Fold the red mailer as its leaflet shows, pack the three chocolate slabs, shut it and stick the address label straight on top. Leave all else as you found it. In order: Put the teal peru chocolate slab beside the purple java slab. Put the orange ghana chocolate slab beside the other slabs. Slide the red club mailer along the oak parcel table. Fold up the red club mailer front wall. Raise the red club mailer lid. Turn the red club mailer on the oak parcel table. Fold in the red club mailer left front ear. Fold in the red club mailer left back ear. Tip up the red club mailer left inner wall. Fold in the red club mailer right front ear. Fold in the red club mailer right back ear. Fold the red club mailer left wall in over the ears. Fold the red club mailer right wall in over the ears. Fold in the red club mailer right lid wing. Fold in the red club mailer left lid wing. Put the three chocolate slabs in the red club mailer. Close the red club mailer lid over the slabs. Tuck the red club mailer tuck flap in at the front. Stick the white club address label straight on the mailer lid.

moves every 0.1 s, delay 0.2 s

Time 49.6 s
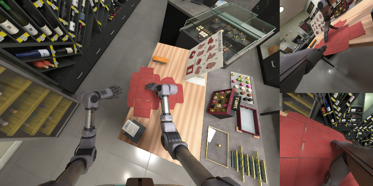C566 R531697334504600498424504565096t514462606i530643597m505655599r480644598l455623584e541646242 L441680319503599516415511448028t556396574i530360601m505346602r480356597l456381589e426651223 E500566

R488506506499498500500 L489501501500498500500 B493499489
R485506509499497500500 L487500503500497500500 B491499486
R481506512499497499500 L483500503500496500500 B489499482
R480506512499497499500 L482501502500496500500 B487499480
R478506513499497499500 L481501502500496500500 B487500479
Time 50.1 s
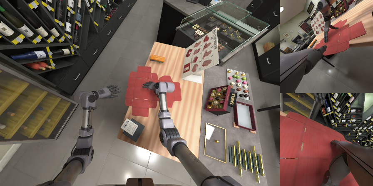C566 R526697339503600499421503562096t516462606i530643597m505653601r480644598l455623584e539643247 L436680320502599516418511444028t556396574i530360601m505346602r480356597l456381589e422651223 E500566

R480506512499497499500 L482501501500496500500 B487500480
R481506511498497500500 L483500503500496500500 B488499482
R484506508498497500500 L486500501500497500500 B490499484
R488506506499498499500 L489500501500498500500 B492499488
R492506502499499499500 L492501500 B495500492
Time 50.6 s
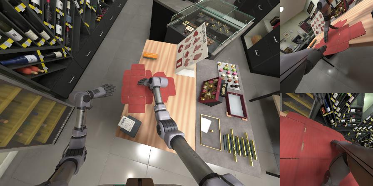C566 R514697347503600499417503556096t515462606i530643597m505653601r480644598l455623584e534635257 L426680322501599516422511439028t556396574i530360601m505346602r480356597l456381589e413648222 E500566

R497506499 L497501499500499500500 B498500496
hold
hold
hold
R500501499500500500500
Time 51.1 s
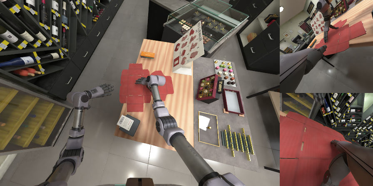C566 R511696349503600499416503554096t515462606i530643597m505653602r480644598l455623584e533631260 L424680322501599516423511437028t556396574i530360601m505346602r480356597l456381589e411647222 E500566

R500504499
R500509499m500502498
R501511498m500502499
R501513497m500501500
R500514496
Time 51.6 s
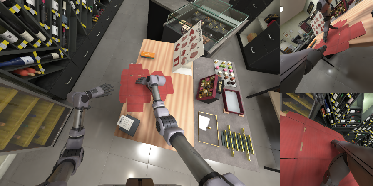C566 R511697350503600500416502554096t517462606i530643597m505653602r480644598l455623584e533631261 L424680322501599516423511437028t556396574i530360601m505346602r480356597l456381589e411647222 E500566

Rm500496505
R500513495m500493508
L499500499
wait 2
R501514495m500496505 L504520497502499498500
R500515495m500493507 L509539495504498496500
